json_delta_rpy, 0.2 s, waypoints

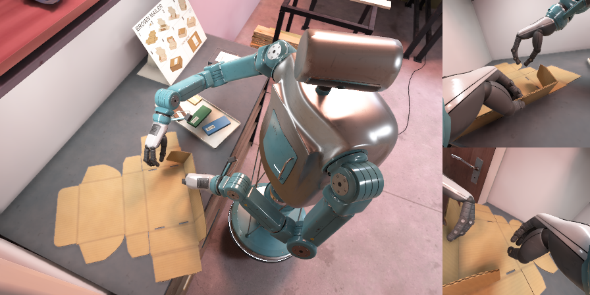R 537 -96 95, 5 38 -92, 70 65 30, 13, tips 16 36 122, 21 63 124, 4 66 124. L 436 -23 55, 12 -56 -82, -97 10 -21, 0, tips 13 -33 123, 21 -44 122, 5 -47 123. Base. Camera 499 443 957, -19 -52 -83, -96 26 5

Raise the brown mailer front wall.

{"right": {"position": {"x": 25.8, "y": -24.0, "z": 9.9}, "rotation": {"roll": -0.5, "pitch": -7.4, "yaw": 4.6}, "grip": 0.29, "thumb": {"thumb_x": -1.1, "thumb_y": -10.6, "thumb_z": 2.3}, "index": {"index_x": 0.0, "index_y": 5.8, "index_z": 1.1}, "middle": {"middle_x": 0.0, "middle_y": 2.8, "middle_z": 0.9}}, "left": {"position": {"x": -0.1, "y": -0.5, "z": -1.0}, "rotation": {"roll": 0.0, "pitch": 0.5, "yaw": -0.9}, "thumb": {"thumb_x": 5.3, "thumb_y": -28.7, "thumb_z": -13.2}, "index": {"index_x": -1.5, "index_y": 13.3, "index_z": -7.7}, "middle": {"middle_x": -0.2, "middle_y": 10.3, "middle_z": -6.0}}, "base": {"forward": -0.1, "left": -0.1, "turn_left": 0.0}}
